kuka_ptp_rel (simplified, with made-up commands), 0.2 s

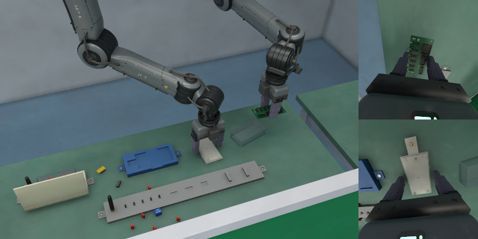R joints -3 -1 -58 75 10 -74 43, 228 66 20, 0 0 -100, -9 100 0, 76. L joints -29 0 20 114 -70 -80 -38, 213 290 112, 0 0 -100, 100 0 0, 49. Torso joints 651. Base. Camera 992 -277 969, -68 22 -70, 32 95 -1

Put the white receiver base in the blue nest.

R: PTP_REL {A1 0.05, A2 -0.21, A3 0.13, A4 -0.75, A5 -0.10, A6 0.56, A7 -0.01}
L: GRIP(45.2)
